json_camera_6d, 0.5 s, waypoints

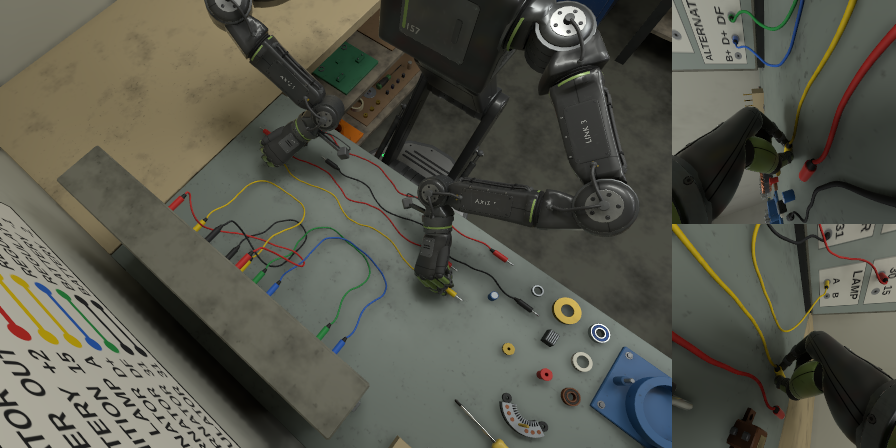R -167 -181 1059, -47 -8 88, -64 71 -27, 0, tips 14 37 124, 16 59 125, 6 44 67, -10 40 59, -21 40 53. L 247 140 911, 58 70 42, 66 -70 26, 0, tips 14 -38 125, 15 -60 126, 7 -45 62, -10 -43 56, -22 -42 51. Base. Camera 922, -5 -37 -93
{"right": {"position": [-0.167, -0.181, 1.059], "rotation": [0.606, 0.694, 0.388, -0.644, 0.715, -0.273], "gripper": 0.000, "thumb": [0.014, 0.037, 0.124], "index": [0.016, 0.059, 0.125], "middle": [0.006, 0.044, 0.067], "ring": [-0.010, 0.040, 0.059], "little": [-0.021, 0.040, 0.053]}, "left": {"position": [0.247, 0.140, 0.911], "rotation": [-0.481, -0.124, 0.868, 0.659, -0.704, 0.265], "gripper": 0.000, "thumb": [0.014, -0.038, 0.125], "index": [0.015, -0.060, 0.126], "middle": [0.007, -0.045, 0.062], "ring": [-0.010, -0.043, 0.056], "little": [-0.022, -0.042, 0.051]}, "base": [0.000, 0.000, 0.000]}

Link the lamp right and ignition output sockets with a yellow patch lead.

{"right": {"position": [-0.163, -0.195, 1.029], "rotation": [0.607, 0.693, 0.388, -0.645, 0.715, -0.269], "gripper": 0.000, "thumb": [0.015, 0.042, 0.123], "index": [0.017, 0.054, 0.124], "middle": [0.006, 0.045, 0.063], "ring": [-0.010, 0.043, 0.057], "little": [-0.021, 0.041, 0.052]}, "left": {"position": [0.246, 0.123, 0.883], "rotation": [-0.481, -0.127, 0.867, 0.658, -0.707, 0.261], "gripper": 0.001, "thumb": [0.015, -0.045, 0.123], "index": [0.017, -0.051, 0.124], "middle": [0.007, -0.045, 0.064], "ring": [-0.010, -0.043, 0.056], "little": [-0.021, -0.041, 0.052]}, "base": [0.000, 0.000, 0.000]}
